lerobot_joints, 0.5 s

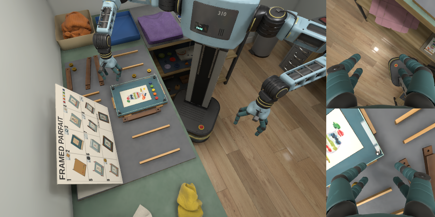R joints 98 93 -117 110 83 -67 92, 389 -441 868, 10 3 -99, 28 -96 0, 59, tips 19 -38 131, 19 38 131, -19 37 131, -19 -38 131. L joints 78 86 -93 129 -109 67 -53, 402 312 905, 24 -4 -97, -17 -99 0, 82, tips 19 48 131, 19 -51 131, -19 -51 131, -19 50 131. Torso joints 704. Base. Camera 908 134 1636, -49 -24 -84, -43 90 -1
{"right_j1.pos": 98.2, "right_j2.pos": 93.0, "right_j3.pos": -116.7, "right_j4.pos": 110.2, "right_j5.pos": 82.6, "right_j6.pos": -66.7, "right_j7.pos": 92.3, "right_grip.pos": 53, "right_thumb_x.pos": 18.7, "right_thumb_y.pos": -38.0, "right_thumb_z.pos": 130.8, "right_index_x.pos": 18.6, "right_index_y.pos": 37.6, "right_index_z.pos": 130.9, "right_middle_x.pos": -18.6, "right_middle_y.pos": 37.4, "right_middle_z.pos": 130.8, "right_ring_x.pos": -18.6, "right_ring_y.pos": -37.8, "right_ring_z.pos": 131.1, "left_j1.pos": 78.1, "left_j2.pos": 86.3, "left_j3.pos": -93.0, "left_j4.pos": 129.3, "left_j5.pos": -108.8, "left_j6.pos": 67.4, "left_j7.pos": -53.0, "left_grip.pos": 74, "left_thumb_x.pos": 18.6, "left_thumb_y.pos": 47.6, "left_thumb_z.pos": 131.3, "left_index_x.pos": 18.6, "left_index_y.pos": -50.9, "left_index_z.pos": 131.2, "left_middle_x.pos": -18.6, "left_middle_y.pos": -50.6, "left_middle_z.pos": 131.2, "left_ring_x.pos": -18.6, "left_ring_y.pos": 50.2, "left_ring_z.pos": 131.4, "t1.pos": 704.4, "forward.pos": 0.0, "left.pos": 0.0, "turn_left.pos": 0.0}

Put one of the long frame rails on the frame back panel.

{"right_j1.pos": 92.6, "right_j2.pos": 86.6, "right_j3.pos": -116.7, "right_j4.pos": 86.0, "right_j5.pos": 91.8, "right_j6.pos": -65.7, "right_j7.pos": 44.4, "right_grip.pos": 53, "right_thumb_x.pos": 18.7, "right_thumb_y.pos": -38.2, "right_thumb_z.pos": 130.8, "right_index_x.pos": 18.6, "right_index_y.pos": 37.8, "right_index_z.pos": 130.7, "right_middle_x.pos": -18.6, "right_middle_y.pos": 37.8, "right_middle_z.pos": 130.8, "right_ring_x.pos": -18.6, "right_ring_y.pos": -38.4, "right_ring_z.pos": 131.4, "left_j1.pos": 78.1, "left_j2.pos": 86.4, "left_j3.pos": -93.0, "left_j4.pos": 129.4, "left_j5.pos": -108.8, "left_j6.pos": 67.4, "left_j7.pos": -53.0, "left_grip.pos": 53, "left_thumb_x.pos": 18.6, "left_thumb_y.pos": 36.5, "left_thumb_z.pos": 131.2, "left_index_x.pos": 18.6, "left_index_y.pos": -39.3, "left_index_z.pos": 131.4, "left_middle_x.pos": -18.6, "left_middle_y.pos": -39.0, "left_middle_z.pos": 131.4, "left_ring_x.pos": -18.6, "left_ring_y.pos": 39.0, "left_ring_z.pos": 131.0, "t1.pos": 704.4, "forward.pos": 0.0, "left.pos": 0.0, "turn_left.pos": 0.0}
